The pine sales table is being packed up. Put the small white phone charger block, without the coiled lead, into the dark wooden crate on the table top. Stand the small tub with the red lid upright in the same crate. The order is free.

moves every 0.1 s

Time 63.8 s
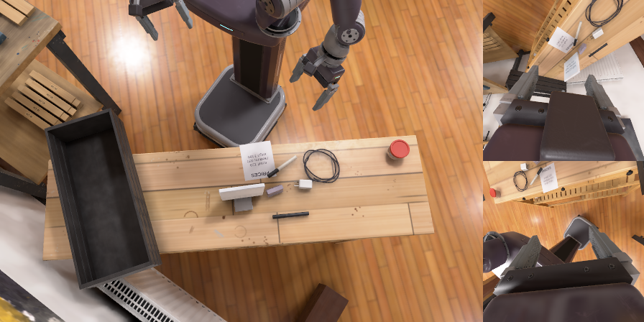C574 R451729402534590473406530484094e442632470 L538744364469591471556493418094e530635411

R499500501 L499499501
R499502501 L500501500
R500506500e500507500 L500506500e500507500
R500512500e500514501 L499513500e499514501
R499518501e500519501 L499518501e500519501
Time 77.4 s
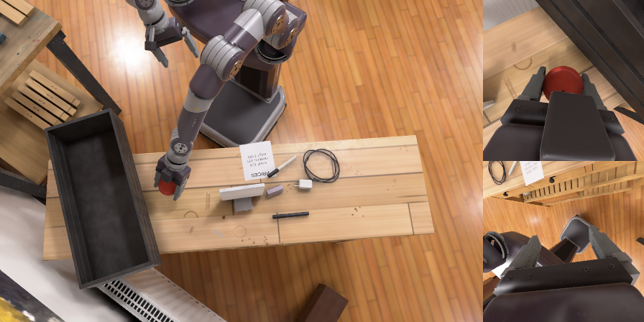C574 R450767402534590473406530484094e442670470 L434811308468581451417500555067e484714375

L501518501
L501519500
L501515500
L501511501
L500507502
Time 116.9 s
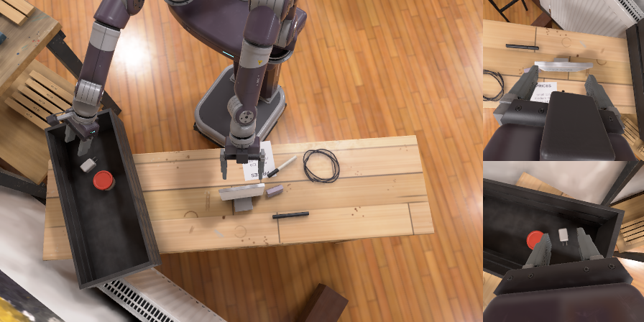C574 R369783338456578455429500570052e419714422 L496779314500583444400500500094e512683395

R513467523501500499540
R512473522501500500534
R511479521
R510483518
R508486515500501499500
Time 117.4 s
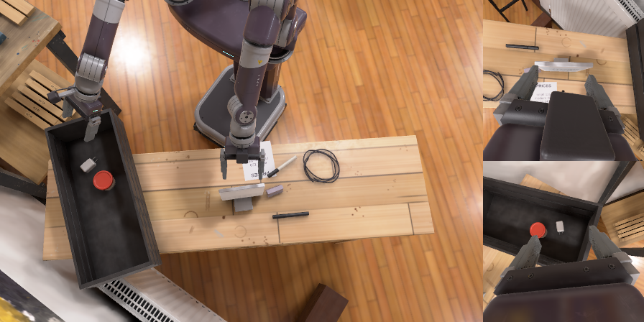C574 R375771348456578455428500570094e425702433 L496779314500583444400500500094e512683394

R505491511
R502496506
hold
R500499501
hold
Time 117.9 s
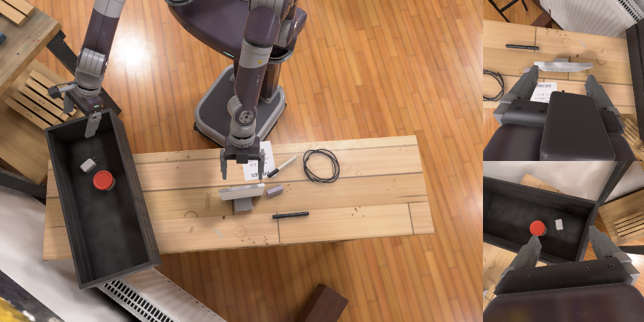C574 R376770350457579456429500570094e426700436 L496779314500583444400500500094e512683394

hold
hold
hold
hold
hold
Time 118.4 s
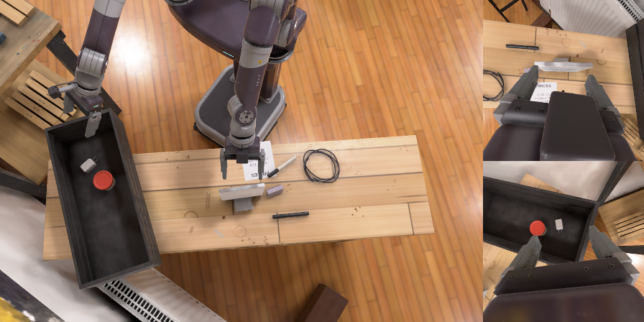C574 R376770350457579456429500570094e426700436 L496779314500583444400500500094e512683395

hold
hold
hold
hold
hold
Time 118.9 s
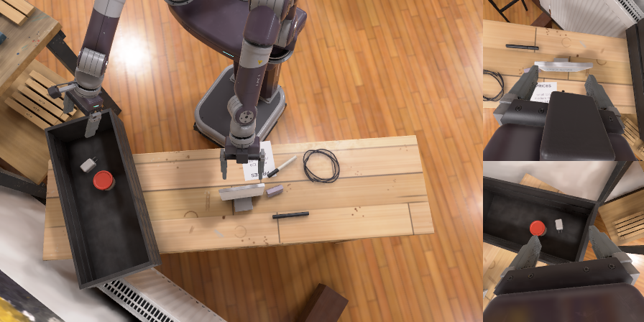C574 R376770350457579456429500570094e426700436 L496779314500583444400500500094e512683395

done
